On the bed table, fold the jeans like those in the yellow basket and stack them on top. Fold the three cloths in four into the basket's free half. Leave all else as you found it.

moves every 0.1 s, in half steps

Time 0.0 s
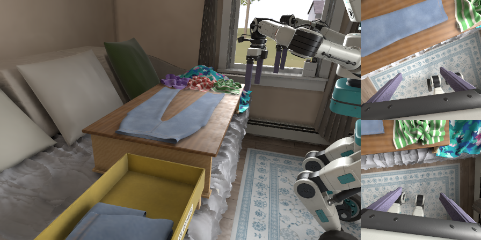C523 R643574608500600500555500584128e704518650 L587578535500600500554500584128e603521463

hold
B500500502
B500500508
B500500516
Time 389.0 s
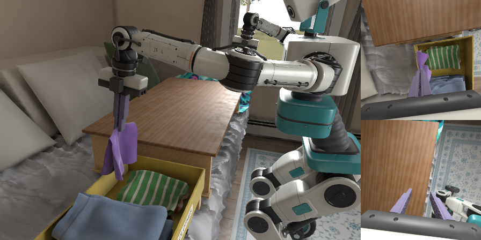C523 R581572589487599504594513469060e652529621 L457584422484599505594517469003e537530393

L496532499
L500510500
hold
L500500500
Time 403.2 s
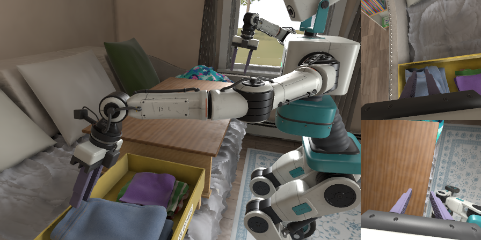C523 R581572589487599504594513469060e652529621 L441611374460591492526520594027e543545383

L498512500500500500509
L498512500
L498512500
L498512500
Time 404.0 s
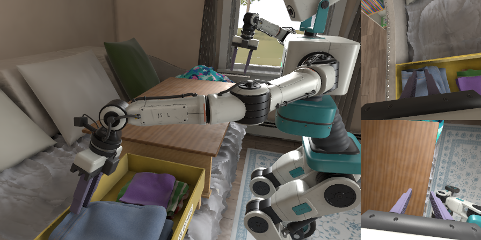C523 R581572589487599504594513469060e652529621 L440616374460591492526520594026e542547385

L498512500
L500512500
L500512500
L500514502
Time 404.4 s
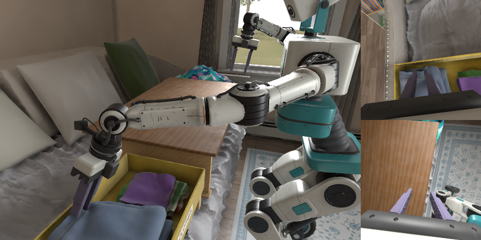C523 R581572589487599504594513469060e652529621 L440618374460591492526520594026e541548385

L498514502
L498514500
L500516500
L500516502
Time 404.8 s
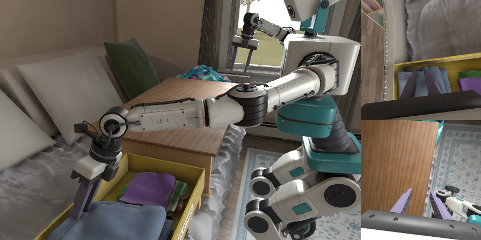C523 R581572589487599504594514469060e652529621 L439620374460591492526520594026e541549386

L500500500
hold
hold
hold
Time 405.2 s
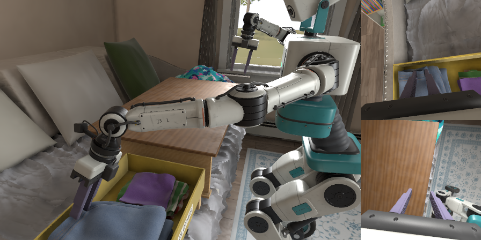C523 R581572589487599504594513469060e652529621 L439619374460591492526520594026e541549386

hold
hold
L504494503
L506484501498500500500
L510476502
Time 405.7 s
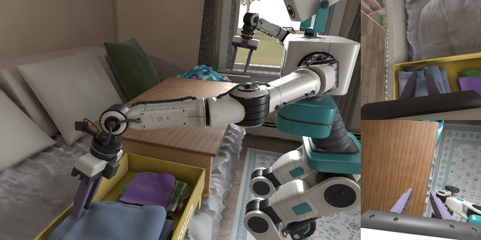C523 R581572589487599504594513469060e652529621 L440618374460591491526521594026e542548385

L512470502
L514466503
L518464503500500498506
L520462504
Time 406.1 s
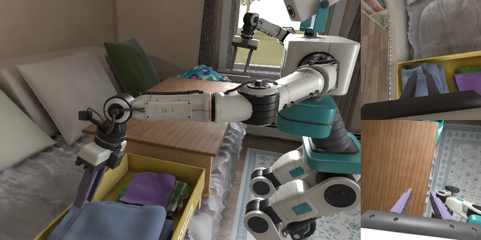C523 R581572589487599504594513469060e652529621 L443610375460591491526521594026e545545380

L522460504500502500512
L528456505
L531452510500500498518
L537450511
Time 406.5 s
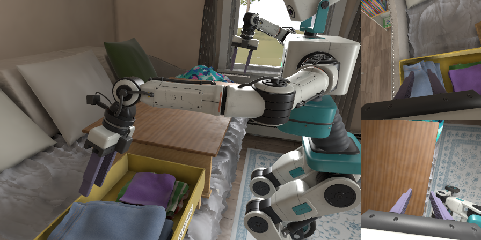C523 R581572589487599504594513469060e652529621 L449601376461591491527521594044e551542374

L541448512500500500506
L545446510
L543446512
L527466507
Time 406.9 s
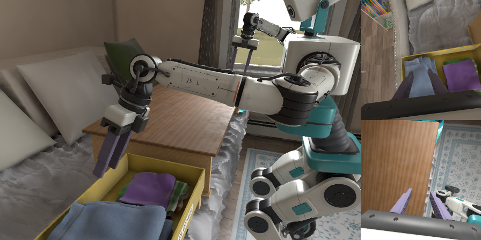C523 R581572589487599504594513469060e652529621 L459589379460591490527522594050e558540368

hold
hold
hold
L534490514503500496504
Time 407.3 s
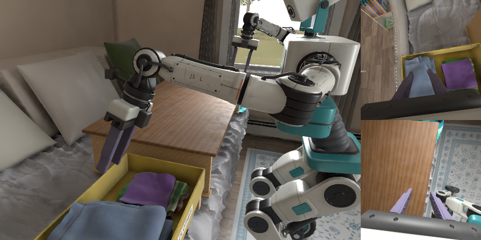C523 R581572589487599504594513469060e652529621 L460587379460591491527521594050e558539368

L566478529505500493508
L578472531508500491500
L577474533508502491513
L579474533506502491500
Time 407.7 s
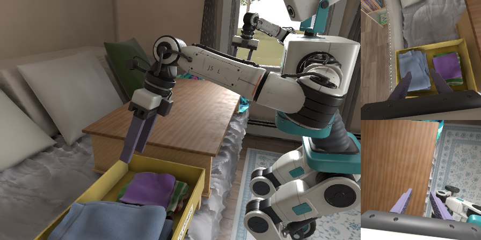C523 R581572589487599504594513469060e652529621 L475582385465594495528516595063e566539362

L579474533506500491504
L579474533508500491500
L579474533508502489504
L579474533506502489500
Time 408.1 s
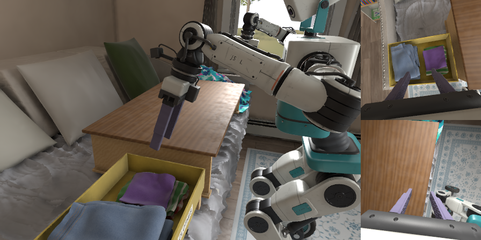C523 R581572589487599504594513469060e652529621 L493576393471596499529510595071e574538359

L579474533506502491505
L579474533508502491500
L579472533508500489504
L577474533506500489500
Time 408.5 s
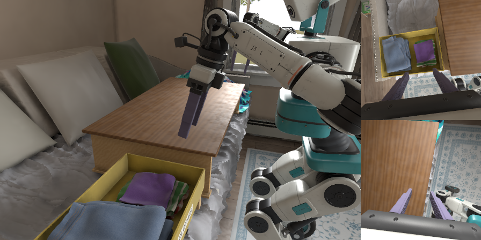C523 R581572589487599504594513469060e652529621 L510570400476597504530504595080e580538357

L574476530506502491500
L546484517
L515496507503500496500
L502500502
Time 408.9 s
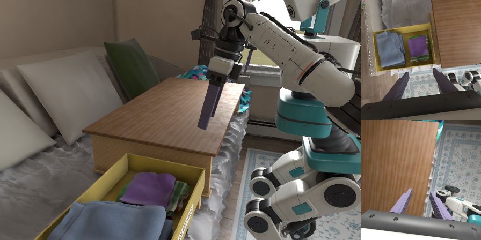C523 R581572589487599504594513469060e652529621 L520567404480598506531500595080e582538356

hold
hold
hold
hold
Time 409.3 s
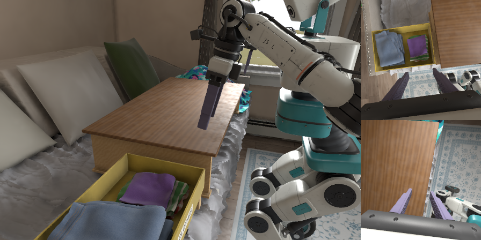C523 R581572589487599504594513469060e652529621 L520567404480598507531500595080e582538356

hold
hold
hold
hold
